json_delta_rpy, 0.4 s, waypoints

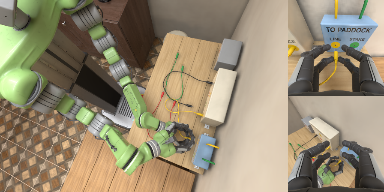R 642 -148 1152, 58 58 -58, 71 -71 0, 31, tips 18 -24 147, 18 24 146, -18 24 146, -18 -24 146. L 662 -150 919, 89 -2 -45, -3 -100 0, 27, tips 18 21 146, 18 -21 146, -18 -12 145, -18 12 145. Base. Camera 629 -198 1847, -28 20 -94, 92 34 -20

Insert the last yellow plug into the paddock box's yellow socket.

{"right": {"position": {"x": -0.3, "y": 0.4, "z": 0.2}, "rotation": {"roll": -0.1, "pitch": -0.4, "yaw": 0.1}, "thumb": {"thumb_x": 0.0, "thumb_y": -0.6, "thumb_z": 0.2}, "index": {"index_x": 0.0, "index_y": 0.3, "index_z": 0.1}, "middle": {"middle_x": 0.0, "middle_y": 0.3, "middle_z": 0.1}, "ring": {"ring_x": 0.0, "ring_y": -0.3, "ring_z": 0.1}}, "left": {"position": {"x": 5.3, "y": 0.3, "z": -1.4}, "rotation": {"roll": -0.1, "pitch": 0.1, "yaw": -0.2}, "index": {"index_x": 0.0, "index_y": -0.1, "index_z": -0.1}, "middle": {"middle_x": 0.0, "middle_y": 12.1, "middle_z": -5.5}, "ring": {"ring_x": -1.0, "ring_y": -12.0, "ring_z": -5.0}}, "base": {"forward": 0.5, "left": 0.0, "turn_left": 0.0}}
